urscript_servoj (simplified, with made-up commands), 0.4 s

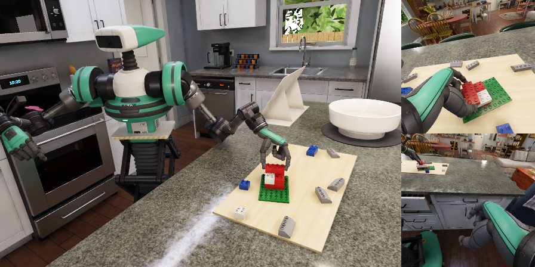R joints 33 55 -11 106 100 -87 -1, 422 -220 1077, -34 36 -87, 74 67 -1, 31, tips 15 15 124, 15 79 125, 7 44 74, -10 40 66, -21 39 60. L joints -10 30 47 119 19 -84 60, 357 598 996, 43 -7 -90, -18 -98 -1, 38, tips 14 -11 124, 13 -83 125, 6 -45 63, -10 -43 56, -22 -42 51. Torso joints 312. Base. Camera 1230 483 1468, -92 -14 -36, -13 99 -7
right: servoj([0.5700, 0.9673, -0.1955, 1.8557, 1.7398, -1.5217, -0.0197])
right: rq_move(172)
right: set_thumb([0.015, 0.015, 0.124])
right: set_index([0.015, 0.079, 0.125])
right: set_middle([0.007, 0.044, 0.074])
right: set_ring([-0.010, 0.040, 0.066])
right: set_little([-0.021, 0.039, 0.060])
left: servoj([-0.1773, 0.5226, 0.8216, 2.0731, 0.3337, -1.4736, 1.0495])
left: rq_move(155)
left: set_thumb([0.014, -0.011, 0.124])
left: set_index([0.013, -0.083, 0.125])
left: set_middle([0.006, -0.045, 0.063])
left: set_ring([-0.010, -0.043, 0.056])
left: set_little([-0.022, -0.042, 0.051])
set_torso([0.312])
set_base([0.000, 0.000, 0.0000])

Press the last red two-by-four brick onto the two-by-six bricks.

right: servoj([0.5709, 0.9671, -0.1958, 1.8558, 1.7397, -1.5220, -0.0191])
right: rq_move(171)
right: set_thumb([0.016, 0.015, 0.124])
right: set_middle([0.007, 0.044, 0.075])
right: set_ring([-0.010, 0.040, 0.067])
right: set_little([-0.021, 0.038, 0.060])
left: servoj([-0.1630, 0.5314, 0.8033, 2.0676, 0.3088, -1.4997, 1.0775])
left: rq_move(196)
left: set_thumb([0.017, -0.055, 0.112])
left: set_index([0.021, -0.035, 0.108])
left: set_ring([-0.011, -0.042, 0.056])
set_base([0.000, 0.000, -0.0004])
